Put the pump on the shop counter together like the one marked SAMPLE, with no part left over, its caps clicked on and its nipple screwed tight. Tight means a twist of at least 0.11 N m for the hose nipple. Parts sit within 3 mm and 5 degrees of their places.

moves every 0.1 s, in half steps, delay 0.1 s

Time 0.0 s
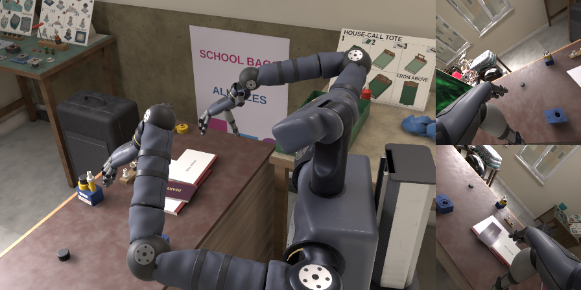C534 R493708579500600500402500520096t515488623i521606624m504606625r487607622l472604602e596648569 L437685490500600500598500480096t515512623i521394624m504394625r487393622l472396602e458680417

hold
B500500498
B500500491
B500500481
B500500471
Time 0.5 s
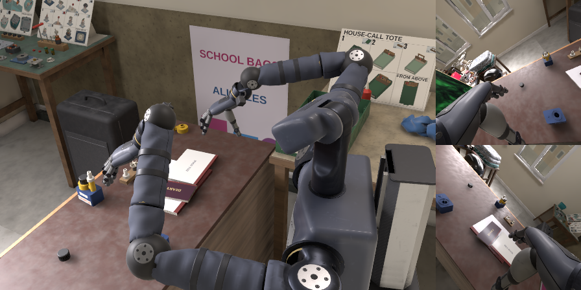C534 R496707581500600500403500522096t515488623i521606624m504606625r487607622l472604602e599648568 L438685493500600500597500478096t515512623i521394624m504394625r487393622l472396602e457680420

R503500503 B500500463
L503500503 B500500455
B500500448
R503500500 B500500441
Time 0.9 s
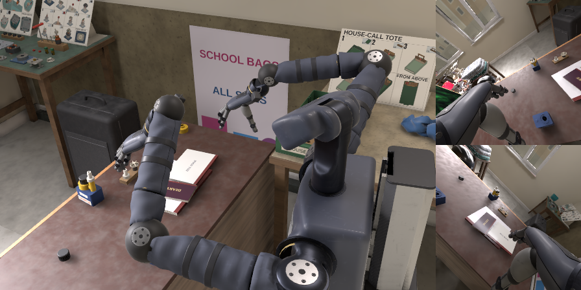C534 R514707589500600500406500535096t515488623i521606624m504606625r487607622l472604602e614648563 L445685509500600500594500465096t515512623i521394624m504394625r487393622l472396602e455680434

B500500434
L501498501 B500500428
B500500424
B500500421
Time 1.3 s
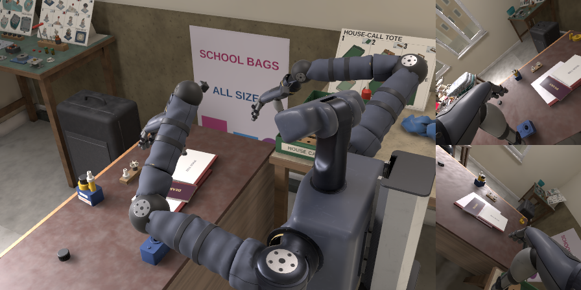C534 R544708597500600500415500553096t515488623i521606624m504606625r487607622l472604602e637648550 L460685533500600500585500447096t515512623i521394624m504394625r487393622l472396602e454680457

B500500418
B500500417
B500500416
B500500417
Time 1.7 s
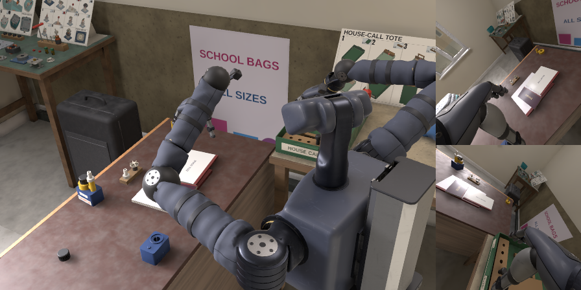C534 R581708597500600500431500572096t515488623i521606624m504606625r487607622l472604602e660648530 L484685556500600500569500428096t515512623i521394624m504394625r487393622l472396602e460680484

B500500418
B500500421
B500500425
B500500430
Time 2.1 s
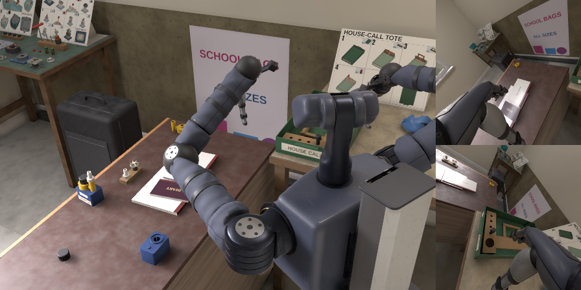C534 R616708590500600500450500586096t515488623i521606624m504606625r487607622l472604602e676648506 L512685572500600500550500414096t515512623i521394624m504394625r487393622l472396602e471680508

B500500436
B500500442
B500500449
L497500500 B500500457
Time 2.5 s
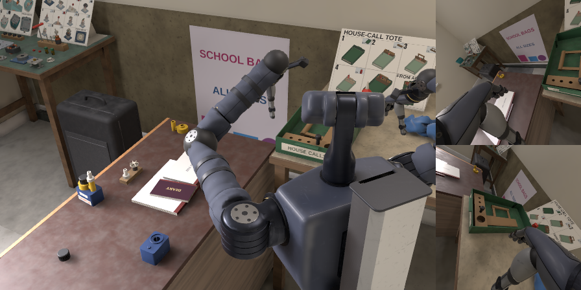C534 R640708579500600500465500594096t515488623i521606624m504606625r487607622l472604602e685648486 L534685579500600500535500406096t515512623i521394624m504394625r487393622l472396602e483680524

B500500466
R497498500 B500500475
L496500499 B500500484
R496500501 B501500493
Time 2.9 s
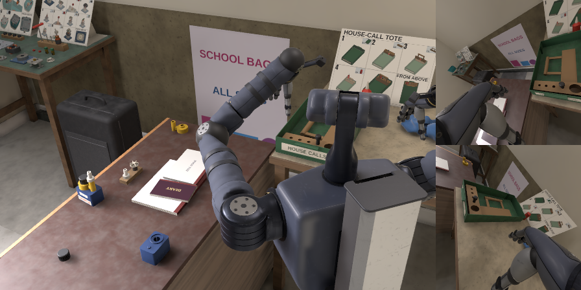C534 R650707573500600500473500596096t515488623i521606624m504606625r487607622l472604602e687648476 L545685582500600500527500404096t515512623i521394624m504394625r487393622l472396602e489680530

B507500499
B520500501
B535500500
B548500500
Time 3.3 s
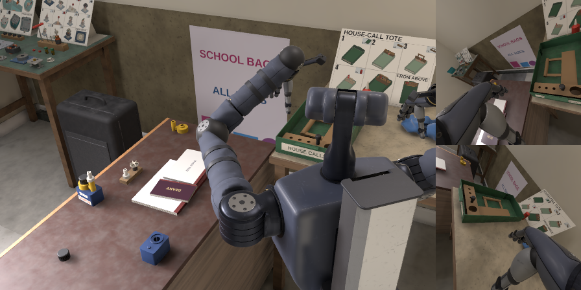C534 R648707579500600501473499596096t515488623i521606624m504606625r487607622l472604602e685648484 L543684588500600501527501404096t515512623i521394624m504394625r487393622l472396602e487680538

B556500500
B559500500
B557500500
B550500500
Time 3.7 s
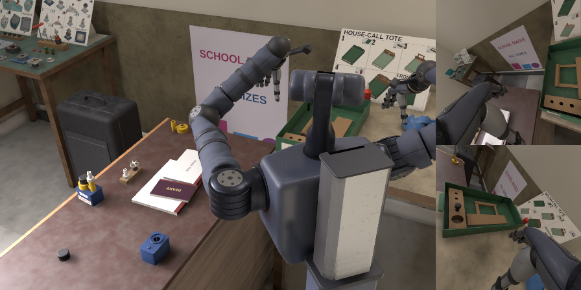C534 R641708603500600500473500596096t515488623i521606624m504606625r487607622l472604602e679648507 L536685613500600500527500404096t515512623i521394624m504394625r487393622l472396602e481680561

B538500500
B524500500
B510500501
B501500505
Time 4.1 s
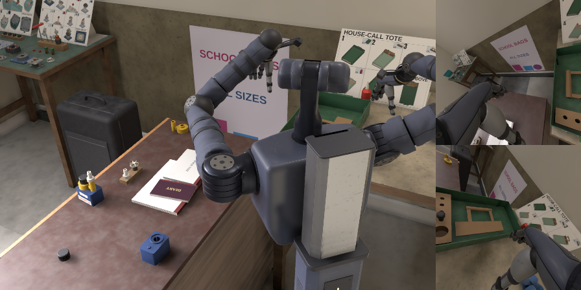C534 R638708615500600500473500596096t515488623i521606624m504606625r487607622l472604602e676648518 L533685624500600500527500404096t515512623i521394624m504394625r487393622l472396602e478680572

B498500513
B499500522
R496500504 L494502503 B500500531
B500500538
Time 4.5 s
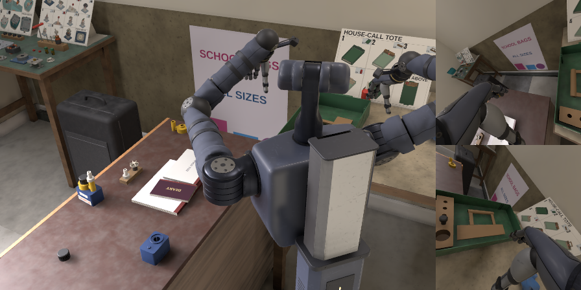C534 R631707619500600500468500595096t515488623i521606624m504606625r487607622l472604602e674648525 L526684622500600500532500405096t515512623i521394624m504394625r487393622l472396602e473680567

R497500500 B500500546
B500500552
L499500499 B500500559
B500500564
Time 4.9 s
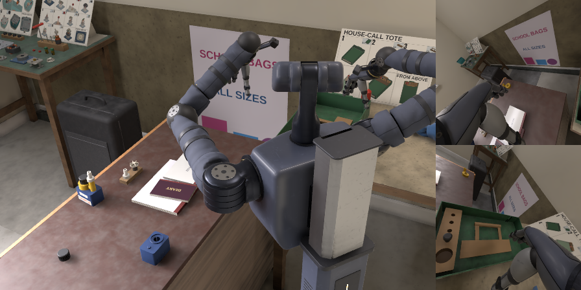C534 R611708629500600500454500589096t515488623i521606624m504606625r487607622l472604602e667648542 L506684616500600500546500411096t515512623i521394624m504394625r487393622l472396602e462680554

R497500500 B500500570
R497498500 B500500574
B500500578
B500500581
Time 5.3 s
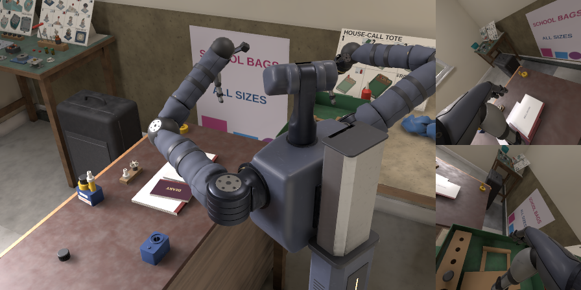C534 R579707638500600500436500577096t515488623i521606624m504606625r487607622l472604602e653648566 L480685602500600500564500423096t515512623i521394624m504394625r487393622l472396602e451680532

L499500499 B500500583
B500500585
B500500585
B500500585
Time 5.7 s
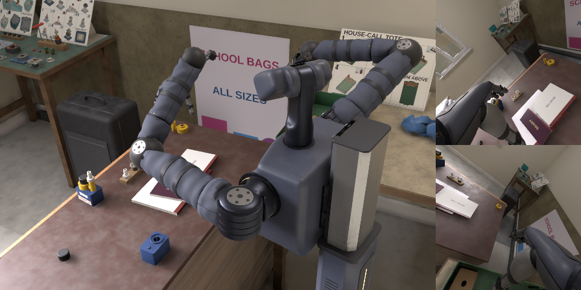C534 R542707639500600500419500559096t515488623i521606624m504606625r487607622l472604602e631648588 L454685580500600500581500441096t515512623i521394624m504394625r487393622l472396602e443680505

B500500583
B500500582
B500500579
B500500575
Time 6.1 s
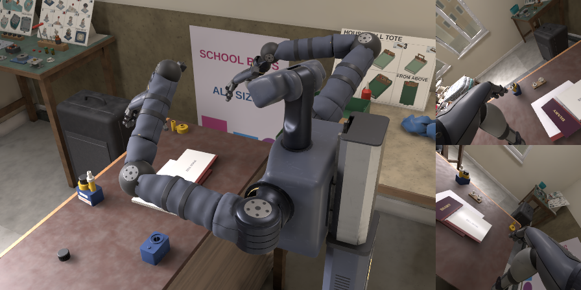C534 R506707632500600500407500537096t515488623i521606624m504606625r487607622l472604602e605648603 L435685553500600500593500462096t515512623i521394624m504394625r487393622l472396602e442680478

B500500570
B500500565
B500500560
L501498501 B500500553
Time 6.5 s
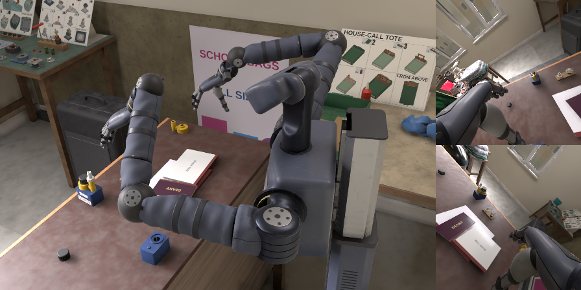C534 R479707619500600500402500519096t515488623i521606624m504606625r487607622l472604602e582648611 L425685529500600500598500481096t515512623i521394624m504394625r487393622l472396602e447680456

B500500546
R503500500 B500500539
L501500501 B500500531
R501500501 B500500523
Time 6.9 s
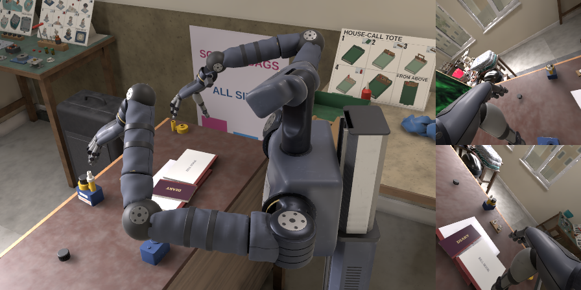C534 R464708609500600500400500507096t515488623i521606624m504606625r487607622l472604602e568648613 L421685513500600500600500493096t515512623i521394624m504394625r487393622l472396602e452680444

L501500501 B500500515
R503500503
L501500501
hold
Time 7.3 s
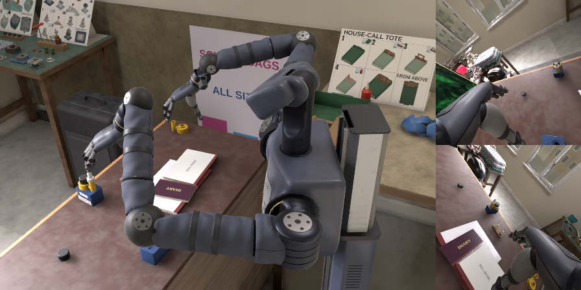C534 R461708607500600500400500504096t515488623i521606624m504606625r487607622l472604602e564648614 L421685510500600500600500496096t515512623i521394624m504394625r487393622l472396602e453680441

hold
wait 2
Rr500499500
Ri501500500m501500500r500482501l500495503
Ri502500500r501452490l503467506
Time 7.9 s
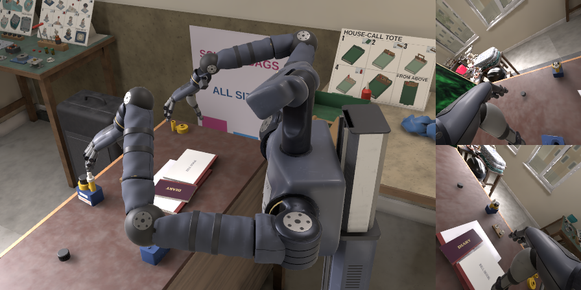C534 R462708607500600500400500504096t515488623i521606624m504606625r487605622l472604602e565648614 L421685510500600500600500496096t515512623i521394624m504394625r487393622l472396602e453680441

Ri502500500m502500500r502439461l507440489
Rr502458450l507444459
Rl502473455
Rr501498482l501496474
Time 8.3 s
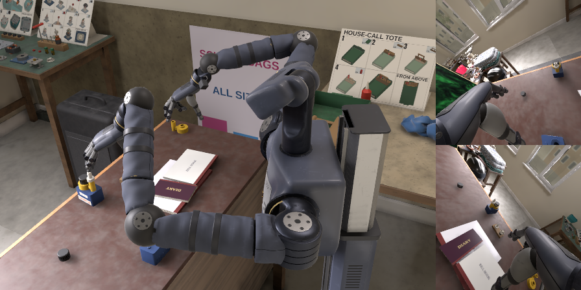C534 R462708607500600500400500504096t515488623i523606624m506606625r489540578l479538578e565648614 L421685510500600500600500496096t515512623i521394624m504394625r487393622l472396602e453680441

hold
R497502500t500503501i500497501m500497500r500500495l501501496 L501502499
R480520503t500506502i500494502 L500520492507504498500e497516475
R458542506t500502501i500495501 L500544483517508497500e495534445
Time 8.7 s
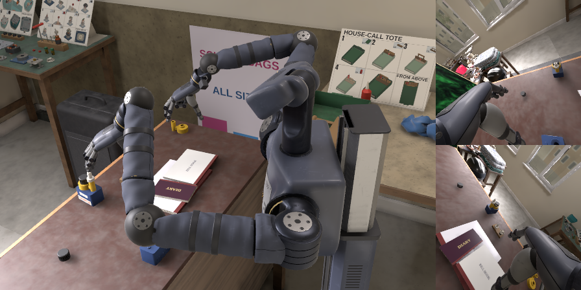C534 R461708607500600500400500504096t515489624i523604625m506604625r490540567l479539561e563648615 L421685510500600500600500495096t515512623i521394624m504394625r487393622l472396602e453682440

R438562507t500505500i500495500m500495500 L497566475525512494500e497550414
R427572510t500508500i501494499m500492500 L498578470531514491500e505566402
R424576510t500509501i501496500m500499500 L499582469532514492500
R424576510t500507501i500498501m500497500r500500499l500500498 L502580472532514492500
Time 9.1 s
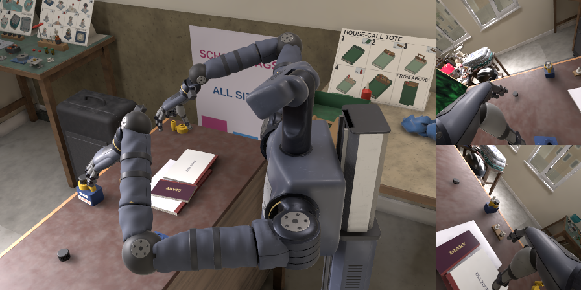C534 R448721609500600500400500504083t515498626i524595625m506598625r490540566l479539560e546655622 L421699505505598519599497486096t515512623i521394624m504394625r487393622l472396602e453695421

R432568510t500497499i500497500m500497500r500500501l500500499 L502572474528514494500
R444556510t500504499i500490500m500488500r500500501 L500560477523512494500
R451550511t500507499i500491499m500488500e445530502 L501554479521510495500
R446550512t500509500i500490500m500488500e430482486 L501556479523510494500
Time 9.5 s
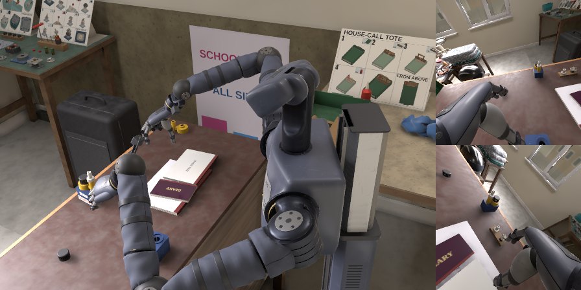C534 R434735611500600499400501504072t515502625i524588626m506590625r490540566l479539559e533668626 L421713501512592537597497476096t515512623i521394624m504394625r487393622l472396602e460712409

R437550508t500510500i500496500m500495500 L500562477524510492500
R425548509501500501500t500509500i500495500m500495500 L498568473527512492500e551560447
R415546510t500501500r500500499 L499576469528514494500
R414538509t500510499i499491499m500491499r500500498l500500499 L501574465531514494500
